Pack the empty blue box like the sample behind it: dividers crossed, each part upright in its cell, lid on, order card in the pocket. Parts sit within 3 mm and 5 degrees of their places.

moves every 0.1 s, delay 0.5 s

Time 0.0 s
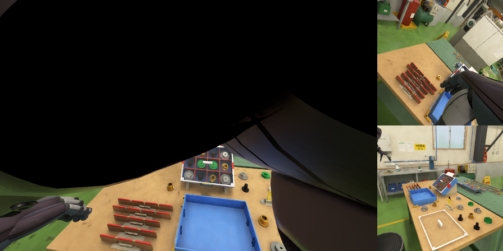C520 R448556278500600500500500600080t513490603i518589604m503590605r489590602l476588586e514496263 E500520

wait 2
Ri501500500r500491501l500498501
Rm501500500r500464495l502480506
Ri502500500m502500500r502447472l505455497
Rr502458456l506449473
Rr502482464l503470461
Rl502491469
Rl500500489
Rr500501496l501500496
R499501500499500501500
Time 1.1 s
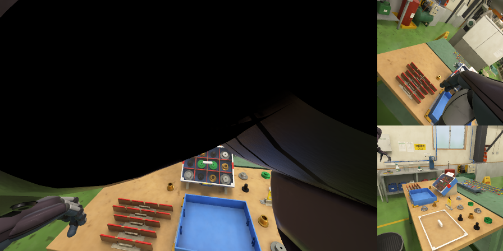C520 R448556278500600500500500600080t513490603i519589604m505590605r490541585l480552588e514496263 E500520

R498502498497502503500r500500498
R495505496492505507500l500500499e501501504
R491508493487508511500e503502506
R486511491481512516500e504504510
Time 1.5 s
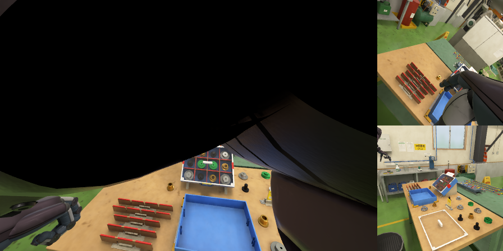C520 R448556278500600500500500600080t513489603i520589604m505590605r492533559l482532552e514496263 E500520

R481511488474517521500e506506514
R476507487468523525500e507507517
R472502487463529528500e508508520
R468495491458535529500e509510522
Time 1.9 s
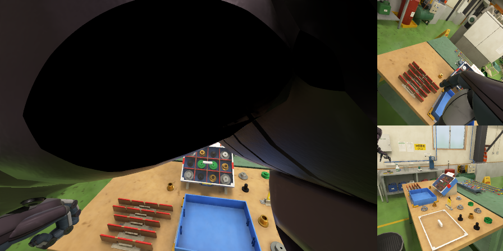C520 R446557277494600493504507600080t513489603i520589604m505590605r492534556l482533550e514496265 E500520

R464487498452542530500e510512524
R463479511446549531500e511515526
R465474527441554530500e513517527
R470472546436558529500e513519527
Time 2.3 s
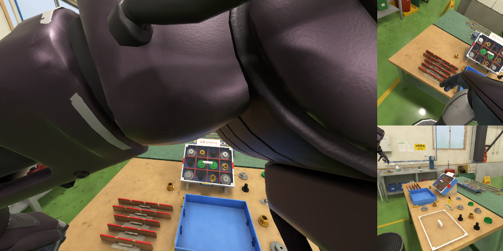C520 R437560271460585465521546586080t513489603i520589604m505590605r492533556l482532550e516498271 E500520

R479475565432561527500
R491483584429564526500
R505497598426566527500
R520512605425567528500
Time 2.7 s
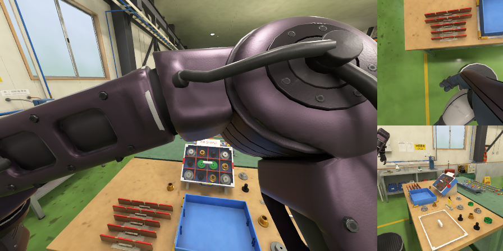C520 R419551274407522472521598508080t513489603i520589604m505590605r492533556l482532550e520504281 E500520

R534528604425567530500e511531525
R544541597428566532500e509533523
R550551581435564533500e507533520
R554558566440563533500e506534518
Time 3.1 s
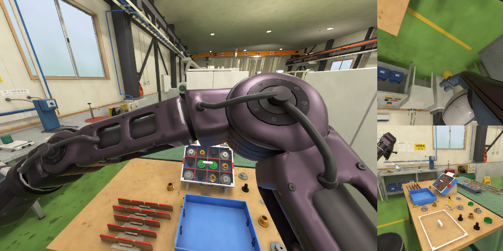C520 R414543302409495542467568435080t513489603i520589604m505590605r492533556l482532550e525513291 E500520

R556562550448560531500e505531515
R557564536456558528500e504529512
R555561523463555523500e503527510
R551557513469552519500e503526508
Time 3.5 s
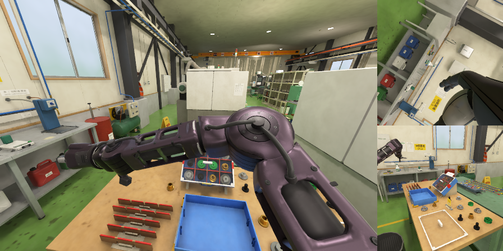C520 R433560346475549583404474487080t513489603i520589604m505590605r492533556l482532550e529526300 E500520

R545550504475546515500e502523507
R539543498481540511500e502519505
R532535495485533507500e501517504
R524525494490525504500e501511502
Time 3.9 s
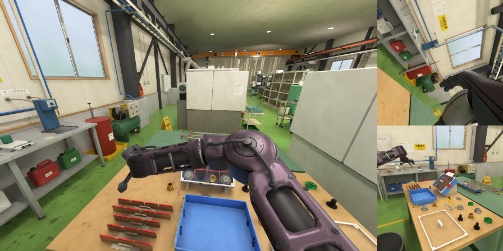C520 R456586361501589546446462575080t513489603i520589604m505590605r492533556l482532550e531537305 E500520

R516517495493517502500
R508509496496509501500
hold
R500499499500501500500
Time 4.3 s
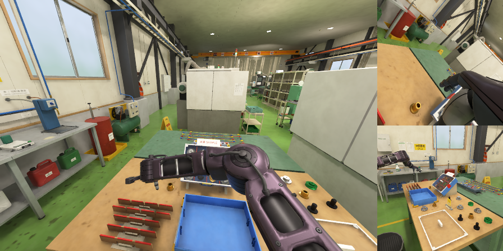C520 R471602361502598519496481598080t513489603i520589604m505590605r492533556l482532550e533546307 E500520

hold
R499499499
hold
hold
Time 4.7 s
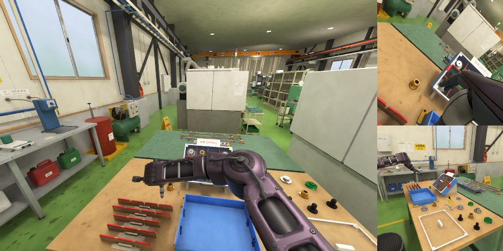C520 R476609360501600510517490598080t513489603i520589604m505590605r492533556l482532550e533548308 E500520

hold
R499499498
hold
R499499498
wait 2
E500506
E500527
E500558
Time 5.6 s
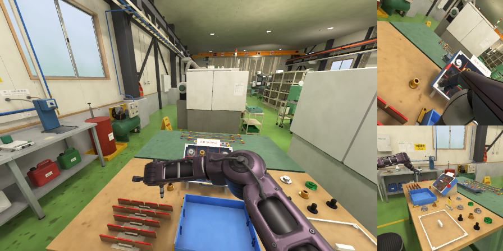C520 R476609360502599510518490598080t513489603i520589604m505590605r492533556l482532550e533548308 E500520

E500588
E500603
E500597
E500570
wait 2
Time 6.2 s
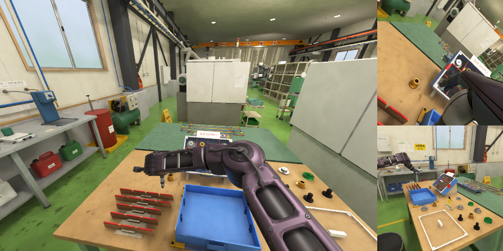C528 R476605360502599510518490598080t513489603i520589604m505590605r492533556l482532550e533545309 E500528

hold
hold
hold
hold
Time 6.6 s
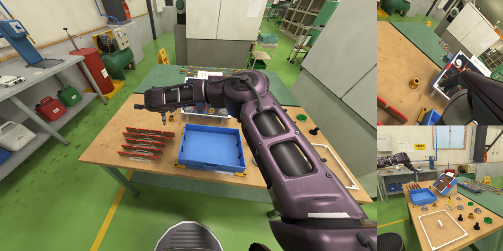C551 R476598365502599510518490598080t513489603i520589604m505590605r492533556l482532550e533537313 E500551

hold
B501505501
B503518503
B505534506
B507546509
B508549510
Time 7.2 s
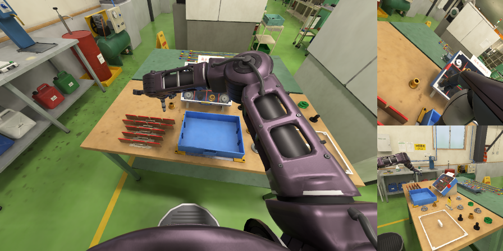C552 R476597365502599510518490598080t513489603i520589604m505590605r492533556l482532550e533537314 E500552

B507546509
B505534506
B502517503
hold
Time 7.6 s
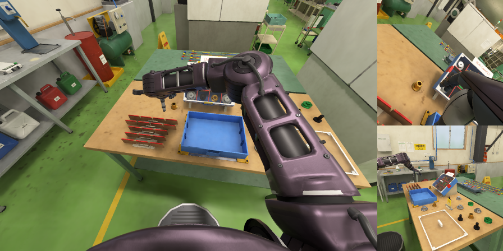C552 R475597365501599510518490598080t513489603i520589604m505590605r492533556l482532550e531537314 E500552

hold
hold
hold
hold
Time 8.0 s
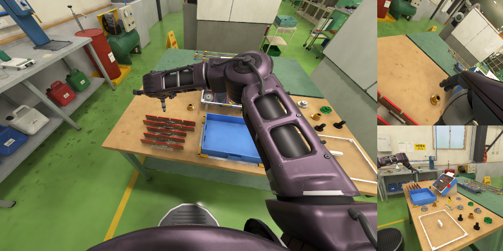C552 R477598365502599510518490598080t513489603i520589604m505590605r492533556l482532550e535536313 E500552

hold
hold
hold
hold
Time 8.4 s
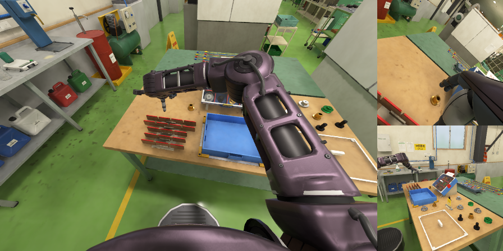C552 R476597365501599510518490598080t513489603i520589604m505590605r492533556l482532550e532537314 E500552

hold
R499500499
R499505499e500506500
R500514499e500514500
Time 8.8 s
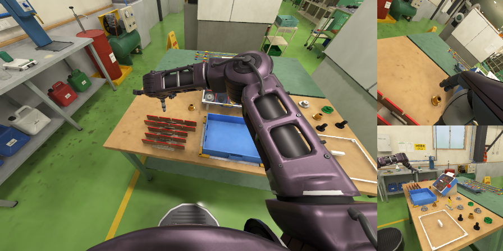C552 R476597365502599510518490598080t513489603i520589604m505590605r492533556l482532550e533537314 E500552

R500523499e500522500
R500528499e500527500
R499527499e500527500
R499526499e500527500
R499524498e500525500
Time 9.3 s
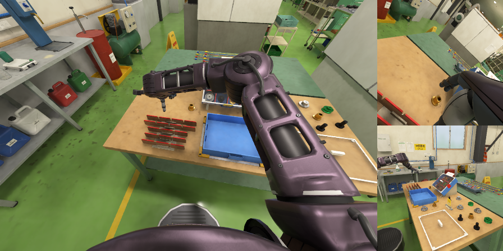C552 R476598365502599510518490598080t513489603i520589604m505590605r492533556l482532550e533538314 E500552

R499521498e500523500
R500515499e501517499
hold
hold
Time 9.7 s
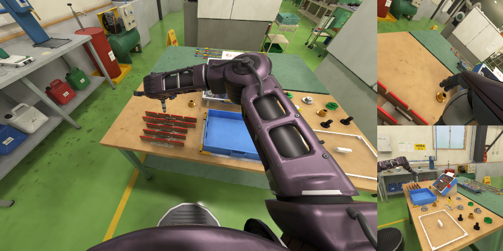C552 R476599365502599510518490598080t513489603i520589604m505590605r492533556l482532550e533537314 E500552

R499498499
hold
hold
R499500503
